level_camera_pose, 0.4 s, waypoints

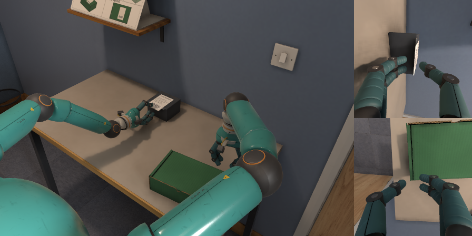R 178 720 705, 0 100 0, -87 -1 48, 27, tips 0 -23 145, 12 21 146, -12 21 146. L -105 798 1105, 60 15 79, 9 -99 12, 25, tips 0 22 145, 12 -21 147, -12 -21 147. Base. Camera 871, 1 61 79, 100 -2 0
R544680426500600500413499548027t500500500i500500500m500500500 L474699526560515579509401512025t500500500i500500500m500500500 B500500500

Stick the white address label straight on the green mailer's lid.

R545680426500600500413499548028 L477699530560514579508401511026 B501500500
